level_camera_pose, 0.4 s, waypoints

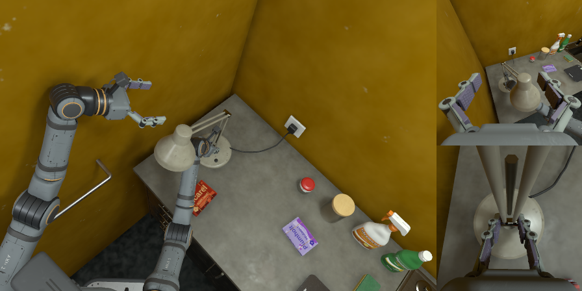R 158 1235 627, 41 80 43, 73 -1 -68, 31. L -59 744 501, 83 42 36, 40 0 -92, 106. Camera 2197, 13 88 45, 99 -14 0
R540809407541580543573499432031 L485686375583542536540500408106

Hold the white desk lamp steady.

R535808399550580533555500417000
